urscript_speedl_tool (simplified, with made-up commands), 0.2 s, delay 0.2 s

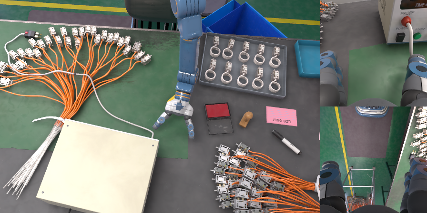R -399 864 1198, 0 100 0, -5 0 -100, 115, tips 0 -72 116, 15 70 117, -15 70 117. L 104 1162 441, -23 43 -87, -97 0 25, 115, tips 0 72 116, 15 -71 117, -15 -71 117. Camera 1221, 4 91 42, 100 -4 0

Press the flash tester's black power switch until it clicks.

right: speedl(in_tool([0.000, 0.000, 0.000, 0.00, 0.00, 0.00]), a=5)
right: rq_move(0)
right: set_thumb([0.000, 0.000, 0.000])
right: set_index([0.000, 0.000, 0.000])
right: set_middle([0.000, 0.000, 0.000])
left: speedl(in_tool([0.023, 0.032, 0.099, 0.00, 0.00, 0.00]), a=5)
left: rq_move(0)
left: set_thumb([0.000, 0.000, 0.000])
left: set_index([0.000, 0.000, 0.000])
left: set_middle([0.000, 0.000, 0.000])
